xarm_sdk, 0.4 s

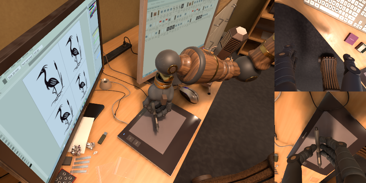R 423 -322 64, 0 0 -100, -100 9 0, 6, tips 0 -19 144, 23 5 146, 0 6 146, -23 6 146. L 699 238 189, 0 0 -100, 0 -100 0, 126, tips 0 76 145, 23 -74 147, 0 -74 147, -23 -74 147. Camera 607 66 582, -17 -68 -71, -98 18 7
right.set_servo_cartesian([423.0, -321.7, 63.8, 179.8, 0.0, -95.3])
right.set_gripper_position(43)
right.move_thumb(0.0, -18.6, 143.9)
right.move_index(23.0, 5.1, 146.1)
right.move_middle(0.0, 5.5, 145.7)
right.move_ring(-23.0, 6.2, 146.2)
left.set_servo_cartesian([699.3, 237.7, 189.1, -180.0, 0.1, 0.1])
left.set_gripper_position(850)
left.move_thumb(0.0, 75.8, 144.9)
left.move_index(23.0, -74.1, 146.5)
left.move_middle(0.0, -74.1, 146.5)
left.move_ring(-23.0, -74.1, 146.5)

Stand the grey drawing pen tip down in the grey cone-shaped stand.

right.set_servo_cartesian([421.5, -322.7, 63.4, 179.9, 0.1, -95.3])
right.set_gripper_position(0)
right.move_thumb(0.0, -12.3, 141.9)
right.move_index(23.0, 2.0, 144.6)
right.move_middle(0.0, 2.7, 144.6)
right.move_ring(-23.0, 3.2, 144.5)
left.set_servo_cartesian([700.0, 237.0, 189.2, -180.0, 0.0, 0.1])
